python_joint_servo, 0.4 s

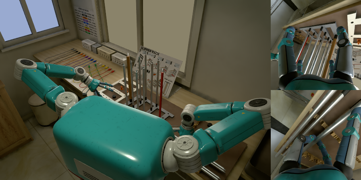R joints 93 62 -105 133 -97 62 -75, 319 -215 87, -2 0 -100, 96 -29 -2, 5, tips 0 -9 122, 96 0 109, 0 9 123, -96 0 109. L joints 92 105 -112 121 -28 38 81, 377 321 191, 23 -72 -66, 9 69 -72, 126, tips 0 73 123, 73 0 123, 0 -73 123, -73 0 123. Torso joints 443. Base. Camera -363 -321 946, 69 40 -61, 48 -88 -3
right.servo_j([1.629, 1.089, -1.835, 2.320, -1.692, 1.078, -1.304])
right.gripper.move(0.005)
right.move_thumb(0.000, -0.009, 0.122)
right.move_index(0.096, 0.000, 0.109)
right.move_middle(0.000, 0.009, 0.123)
right.move_ring(-0.096, 0.000, 0.109)
left.servo_j([1.611, 1.825, -1.955, 2.108, -0.494, 0.655, 1.410])
left.gripper.move(0.126)
left.move_thumb(0.000, 0.073, 0.123)
left.move_index(0.073, 0.000, 0.123)
left.move_middle(0.000, -0.073, 0.123)
left.move_ring(-0.073, 0.000, 0.123)
torso.move(0.443)
base.move(0.000, 0.000, 0.000)

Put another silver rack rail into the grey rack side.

right.servo_j([1.603, 1.057, -1.723, 2.069, -1.237, 1.107, -1.318])
right.gripper.move(0.000)
right.move_thumb(0.000, 0.016, 0.102)
right.move_index(0.089, 0.000, 0.115)
right.move_middle(0.000, -0.027, 0.090)
right.move_ring(-0.089, 0.000, 0.114)
left.move_index(0.072, 0.000, 0.123)
left.move_ring(-0.072, 0.000, 0.123)
